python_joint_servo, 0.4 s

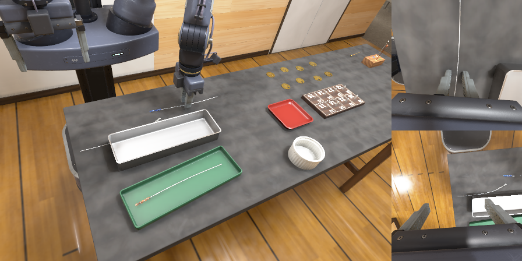R joints -19 23 2 100 -21 66 31, 429 -120 234, 0 0 -100, 0 100 0, 110. L joints 5 42 2 111 -43 33 -58, 426 210 16, -1 0 -100, 100 -4 -1, 22. Torso joints 525. Camera 952 -94 551, -55 38 -74, 45 88 12
right.servo_j([-0.330, 0.394, 0.040, 1.749, -0.374, 1.157, 0.548])
right.gripper.move(0.110)
left.servo_j([0.085, 0.742, 0.039, 1.941, -0.743, 0.574, -1.010])
left.gripper.move(0.022)
torso.move(0.525)

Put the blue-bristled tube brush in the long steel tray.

right.servo_j([-0.330, 0.396, 0.040, 1.747, -0.374, 1.158, 0.547])
left.servo_j([0.085, 0.767, 0.027, 1.934, -0.755, 0.555, -1.001])
